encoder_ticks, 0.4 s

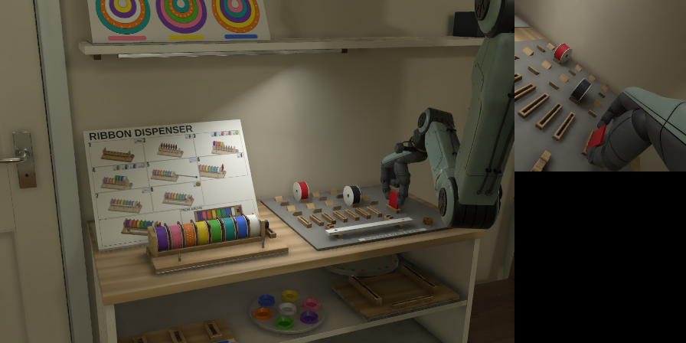R joints 45 16 97 16 -79 -25, 539 -358 51, 0 0 -100, 95 -32 0, 21, tips 20 28 149, 20 84 150, 8 52 89, -13 48 80. Torso joints 672. Base. Camera -320 851 542, 74 -61 -28, -64 -77 0
2560,2227,3150,2227,1148,1767,21,20,28,149,20,84,150,8,52,89,-13,48,80,672,0,0,2048

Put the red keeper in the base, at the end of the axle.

2560,2226,3151,2227,1148,1767,4,21,40,146,22,71,148,8,51,85,-13,48,76,672,0,0,2048
